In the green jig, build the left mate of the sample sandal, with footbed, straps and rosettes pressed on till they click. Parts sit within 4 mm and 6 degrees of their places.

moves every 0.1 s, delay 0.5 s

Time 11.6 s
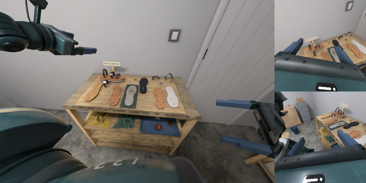C540 R560557287416530544543489590110e604600217 L444522357528529591584539462110e377517254 E524540

hold
B500500502
B501500509
B503501518
B505502527
B506502535
B507502543
B508503551
B510504558
B511504564
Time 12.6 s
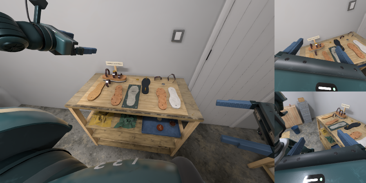C540 R560557287416530544543489590110e604600216 L444522357528529592584539462110e377517255 E524540

B512504570
B512504574
B512505577
B513505581
B513505583
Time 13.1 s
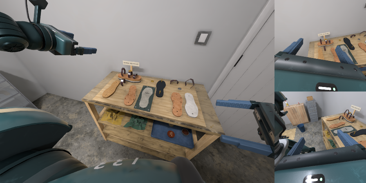C540 R560557287416530544543489590110e604600214 L444522357528529591584539462110e378517256 E524540

B514505584
B514506584
B513506583
B513505581
B512505578
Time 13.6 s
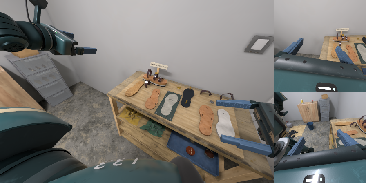C540 R560557287416530544543489590110e604600217 L444522357528529591584539462110e377517253 E524540

B512504574
B511504569
B511504563
B510504557
B508503550
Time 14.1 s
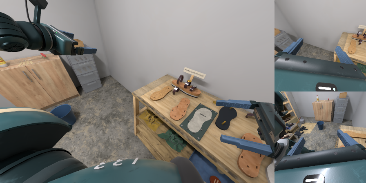C540 R560557287416530544543489590110e604600218 L444522357528529591584539462110e377517254 E524540

B506502542
B505502535
B504501526
B503501517
hold
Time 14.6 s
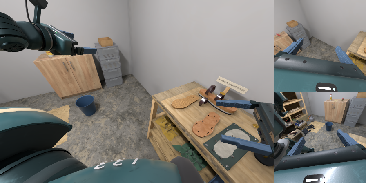C540 R560557287416530544543489590110e604600217 L444522357528529591584539462110e377517253 E524540

hold
hold
hold
hold
hold
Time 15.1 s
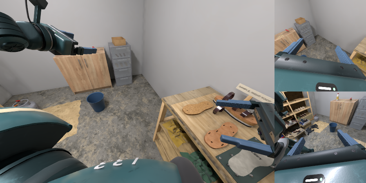C540 R560557287416530544543489590110e604600217 L444522357528529591584539462110e377517254 E524540

E487500
E461500
E426500
E395500
E375500
E369500
E380500
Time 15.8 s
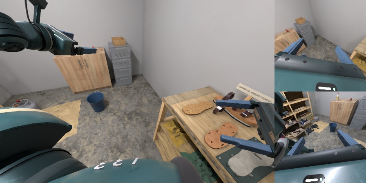C540 R558557289415530542541489591110e604600220 L441522356526529592585539464110e376517251 E523540

E406500
E442500
hold
hold
hold
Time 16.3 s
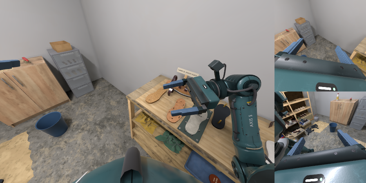C540 R522557309405530496492489599110e595600271 L386522311478529593592539509110e381517187 E494540

hold
hold
hold
hold
R499502503499501499500
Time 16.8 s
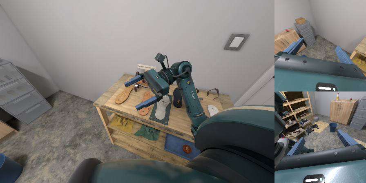C540 R494557311411530465460489591110e576600299 L365522268449529581583539539110e400517150 E474540

R498506509496504496500
R496512518491508491500
R495520527487513486500e513488508
R496528537484518483500e518484509
R499536546481523480500e520481510
R506544554479529477500e521478511
R516552562479535474500e524474510
R529557569480540474500e526470509
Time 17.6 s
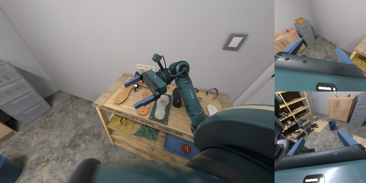C540 R492561316412535469467501594110e578597301 L365522268449529581583539539110e401517150 E474540

R545559573482545474500e527468507
R562558572486548475500e527467504
R578552569491549477500e527467501
R592544564496549479500e525467499
R600534556500547480500e523468497
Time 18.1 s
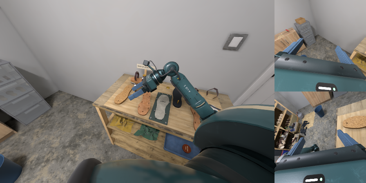C540 R496584343423564494524538589110e590585306 L365522268449529581583539539110e401517150 E474540

R603522546503543482500e520470496
R600512536506538485500e518474494
R592505527507533487500e515478493
R576499518507526490500e512480494
R558496512506519492500e509486494
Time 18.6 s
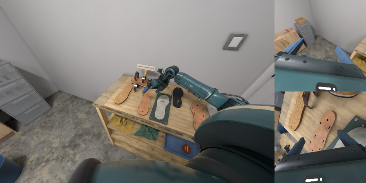C540 R534611379467590529593525527110e603568307 L365522268449529581583539539110e401517150 E474540

R537497506504512494500e505493496
R517499502502506497500e502496499
R505499501e501498499
hold
hold
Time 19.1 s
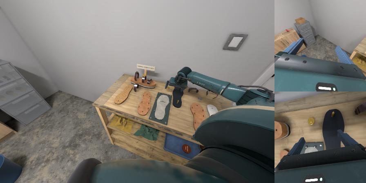C540 R581616394512589545595502470110e610557304 L365522268449529581583539539110e400517150 E474540

R500502500500500500490
R499509499500499500500
R499516498499498499500
R499521499
R499522500
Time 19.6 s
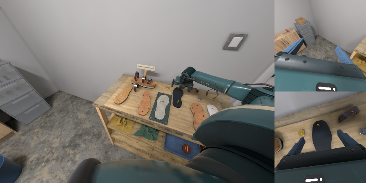C540 R588615396519587546593500462110e611556303 L365522268449529581583539539110e401517150 E474540

R500518499
R500513500
R500506500
hold
hold
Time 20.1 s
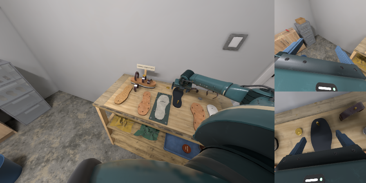C540 R587622395519587546593499464100e609559304 L365522268449529581583539539110e401517150 E474540

R500500500500500500470
hold
hold
hold
hold
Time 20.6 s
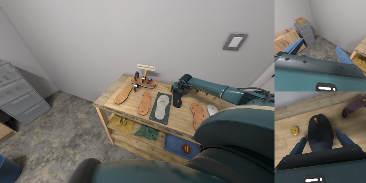C540 R587626395519587546593499464100e609560304 L365522268449529581583539539110e401517150 E474540

hold
R501500500
R504500499
R508499497
R509499497
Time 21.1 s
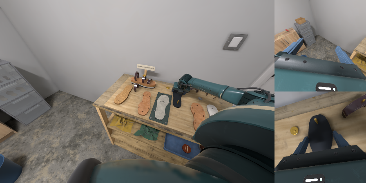C540 R587626395519587546593499464076e609560304 L365522268449529581583539539110e401517150 E474540

R508499497500499500524
hold
hold
hold
hold
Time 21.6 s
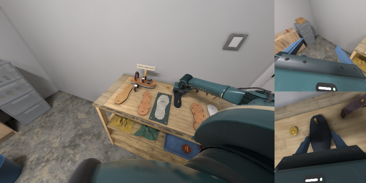C540 R589626394519587546593499464072e610559303 L365522268449529581583539539110e401517150 E474540

hold
hold
hold
R499492498500500500478
R497485493
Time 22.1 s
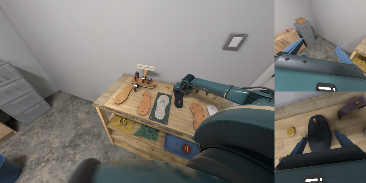C540 R591626394518587546593499465096e611558302 L365522268449529581583539539110e401517150 E474540

R492483482500499500500
R487487472500498500500
R485491467500498500500
R486494469499498500500
R489496476499498500500
R493498483
R496500492
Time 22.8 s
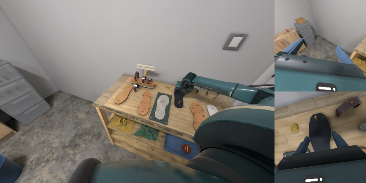C540 R587620387518587546594499466074e615551299 L365522268449529581583539539110e400517150 E474540

R499500497
hold
hold
R499506501
R498513501
